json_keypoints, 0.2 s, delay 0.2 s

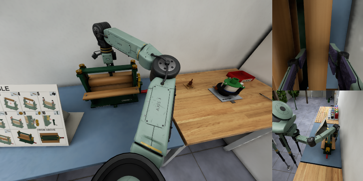R 796 49 165, 1 0 -100, 100 1 1, 49. Base. Camera 237 -15 514, 72 -13 -68, -18 -98 0
{"arm": {"points": [795.3, 48.6, 285.2, 761.8, 48.8, 164.9, 830.9, 49.2, 165.5]}, "base": [0.0, 0.0, 0.000]}

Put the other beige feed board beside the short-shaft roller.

{"arm": {"points": [795.6, 48.1, 267.6, 766.0, 48.5, 147.5, 825.9, 48.8, 147.7]}, "base": [0.0, -0.1, -0.001]}
